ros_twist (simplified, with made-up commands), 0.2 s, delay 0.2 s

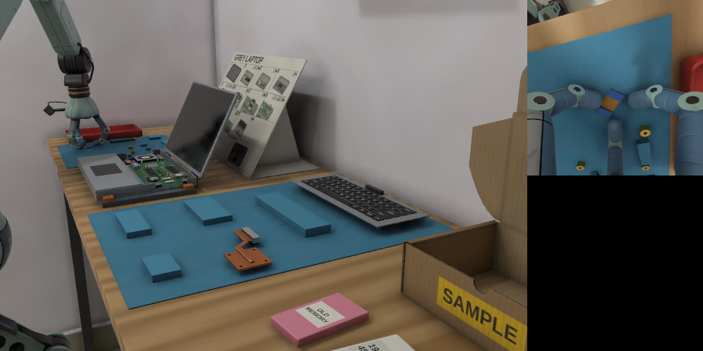R 271 402 2, 2 1 -100, 69 72 2, 34, tips 0 -25 133, 22 13 132, -22 13 133. Base. Camera 99 -1183 345, 41 87 -28, 90 -43 -2

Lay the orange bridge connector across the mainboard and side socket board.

twist: {linear: {x: -0.001, y: 0.000, z: -0.004}, angular: {x: 0.00, y: 0.00, z: 0.00}}
gripper: {position: 0.027}
thumb: {thumb_x: 0.000, thumb_y: 0.030, thumb_z: 0.000}
index: {index_x: -0.021, index_y: -0.010, index_z: 0.000}
middle: {middle_x: 0.021, middle_y: -0.013, middle_z: 0.000}
cmd_vel: {linear: {x: 0.000, y: 0.000}, angular: {z: 0.00}}
